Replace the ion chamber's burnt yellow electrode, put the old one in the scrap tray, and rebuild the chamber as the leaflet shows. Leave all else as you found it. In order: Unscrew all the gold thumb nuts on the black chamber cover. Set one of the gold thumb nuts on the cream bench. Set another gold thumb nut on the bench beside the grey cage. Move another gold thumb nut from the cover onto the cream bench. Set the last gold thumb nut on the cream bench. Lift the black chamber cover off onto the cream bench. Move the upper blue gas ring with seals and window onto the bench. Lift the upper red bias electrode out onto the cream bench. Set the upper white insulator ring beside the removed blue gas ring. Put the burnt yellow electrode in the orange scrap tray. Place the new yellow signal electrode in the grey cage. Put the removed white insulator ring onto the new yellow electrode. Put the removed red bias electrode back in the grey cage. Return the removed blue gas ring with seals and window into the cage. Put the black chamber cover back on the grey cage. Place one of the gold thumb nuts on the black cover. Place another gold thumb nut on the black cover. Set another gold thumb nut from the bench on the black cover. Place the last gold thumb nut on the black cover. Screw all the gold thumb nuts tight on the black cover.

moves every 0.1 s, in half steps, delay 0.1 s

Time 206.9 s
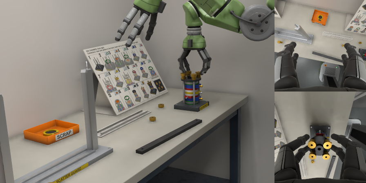C514 R553582667500600501586501449058t518463646i518537646m482538646r482462647e619532629 L493533560457588519540500592126t518574647i518426647m482426647r482574647e579524535

R486500488t500499500
R469498475
R457498466r500499500
R455498458i500498500
R470496453i500489500m500498500
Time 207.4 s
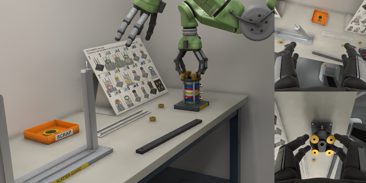C514 R547582663501600501586500449071t519462646i518549646m482544647r482463647e614531629 L493532561457588519540500592126t518574647i518426647m482426647r482574647e579524535

R494496456i500485500m500490500
R520500483i500493500m500489500
R540500514i500499500m500496500
R553498533m500499500e532496502
R554498541m500501500
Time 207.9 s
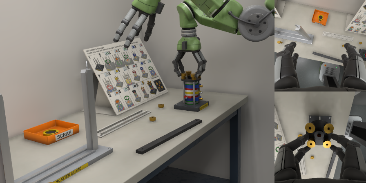C514 R548582658499600501586501450059t518462646i518537646m482537647r482455647e619532626 L492533559457588519540500592126t518574647i518426647m482426647r482574647e579524535

R535500548r500513499
R512502544t502510500m500501500r500517499
R483500514t501511500r500508500
R463498485t500503500r500501500
R453500467t499500500r500498500
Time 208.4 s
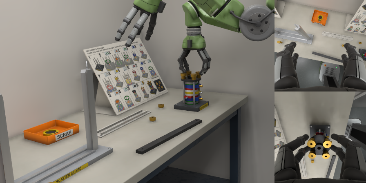C514 R550582665500600500586501449058t519463647i518537646m482537647r482465646e617531629 L493532561457588519540500592126t518574647i518426647m482426647r482574647e579524535

R451498459t500498500r500498500
R471498451
R491496448i500483500m500492500
R518496479i500488500m500489500
R538498513i500497500m500495500
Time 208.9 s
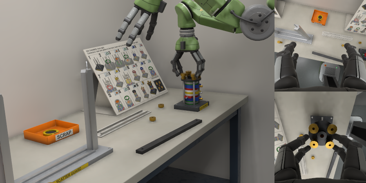C514 R545582656500600501586500450060t519462647i518538646m482540647r482463646e616531627 L492533560457588519540500592126t518574647i518426647m482426647r482574647e579524535

R550500532i500501500m500499500
R554500541
R537502549499502498500i500502500r500512500
R516502554t502506500r500519500
R490502520t502511500r500514500
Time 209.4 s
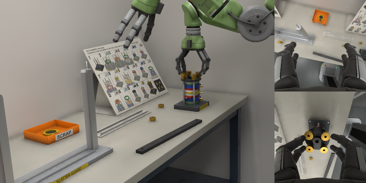C514 R552582664500600500587500450065t518456647i518537646m482537647r482458647e620531629 L492533559457588519540499592126t518574647i518426647m482426647r482574647e579524535

R467498488t500504500r500503500
R453500467t500501500r500498500
R451498459t500499500
R469496445i500491500
R490496438i500484500
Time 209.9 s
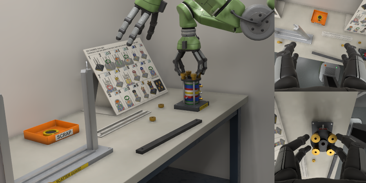C514 R546582662501600500587499450073t518463647i518551646m482546647r482463646e614530628 L494532562457588519540500592126t518574647i518426647m482426647r482574647e579524535

R515496474i500486499m500490499r500499500
R535498512i500496500
R551498534i500501500m500499500
R554500543
R534502552r500510500
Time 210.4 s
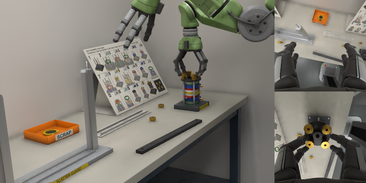C514 R549581658499600500587500451059t518462647i518536646m482537646r482449647e620532626 L491533558457588519540499592126t518574647i518426647m482426647r482574647e579524534

R511502553t502502499r500519500
R509504539t504507499r500520499
Rt502507499r500507499
Rt501501500r500499500
hold
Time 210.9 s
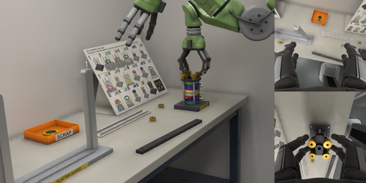C514 R552582667500600500586500449058t519463646i518537646m482538647r482464646e619531629 L493532562457588519540500592126t518574647i518426647m482426647r482574647e579524535

R498494494t499499500r500499500
R499484498
R503470501t500497500i500503500m500503500r500497500
R504450501t500492500i500509500m500508500r500491500
R508432499t500486500i500514500m500513500r500486500
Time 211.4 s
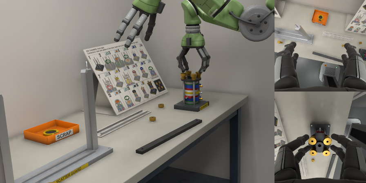C514 R552577666500600501586500449062t518461646i518539646m482539647r482461646e618529629 L492533560457588519540500592126t518574647i518426647m482426647r482574647e579524535

R511426496t500483500i500517500m500517500r500483500
R513430496t500487500i500513500m500514500r500487500
R517452494r500492500
R518478496
R512494498
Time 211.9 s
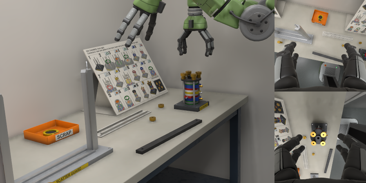C514 R555561665499600501586501449099t518442646i518557647m482558647r482443647e620522629 L493533560457588519540500592126t518574647i518426647m482426647r482574647e579524535

hold
hold
hold
hold
hold
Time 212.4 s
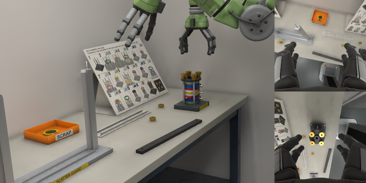C514 R556561665500600500586500449099t518442646i518557647m482558647r482442647e620521629 L492533560457588519540500592126t518574647i518426647m482426647r482574647e579524535

hold
hold
hold
hold
hold
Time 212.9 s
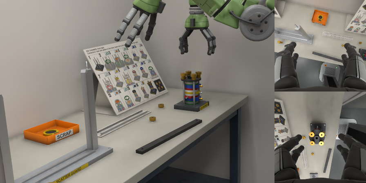C514 R556561665500600500586500449099t518442646i518557647m482558647r482442647e620521629 L493533560457588519540500592126t518574647i518426647m482426647r482574647e579524535

hold
hold
hold
hold
hold
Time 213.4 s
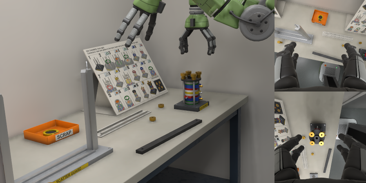C514 R556561665500600500586500449099t518442646i518557647m482558647r482442647e620521629 L493533560457588519540500592126t518574647i518426647m482426647r482574647e579524535

done
